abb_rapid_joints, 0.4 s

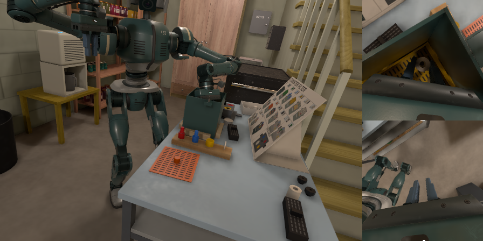R joints 134 73 -106 120 -65 106 20, 335 -316 316, 0 0 -100, 49 -87 0, 18. L joints 72 44 -84 114 -129 80 71, 488 156 89, 43 0 -90, -1 -100 0, 32. Torso joints 343. Base. Camera 1189 -431 433, -78 49 -39, 48 87 13
T_ROB_R: MoveAbsJ [134.1,72.5,-105.7,119.8,-65.4,106.3,19.7], vmax, fine, tool0;
T_ROB_R: g_MoveTo 17.9;
T_ROB_L: MoveAbsJ [71.5,44.2,-83.8,114.2,-129.1,80.3,70.8], vmax, fine, tool0;
T_ROB_L: g_MoveTo 32.2;
Set_torso [342.9];
Set_base [0.0,0.0,0.0];

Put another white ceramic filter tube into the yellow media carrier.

T_ROB_L: MoveAbsJ [71.5,44.2,-83.9,114.2,-129.2,80.3,70.8], vmax, fine, tool0;
T_ROB_L: g_MoveTo 47.2;
Set_base [0.0,0.1,0.0];
